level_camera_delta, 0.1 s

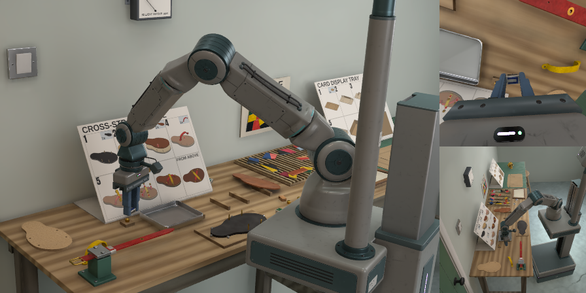R -220 751 1660, -1 100 0, -46 0 -89, 27. Base. Camera 837, 1 32 95, 100 -4 0

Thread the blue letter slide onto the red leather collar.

R569487486501449499474 B500500500
